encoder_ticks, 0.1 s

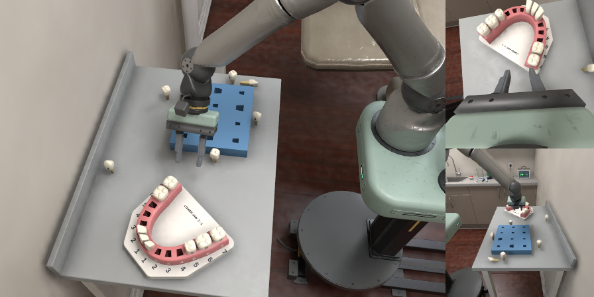R joints -12 35 -8 101 54 52 63, 573 184 110, 5 58 -82, 100 -8 0, 40. Torso joints 541. Base. Camera 428 694 904, 7 -57 -82, -99 -13 0
1913,2443,1961,3198,2658,2634,2761,40,541,0,0,2048

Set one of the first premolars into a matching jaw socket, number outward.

1944,2391,1935,3297,2706,2621,2703,40,541,0,0,2048
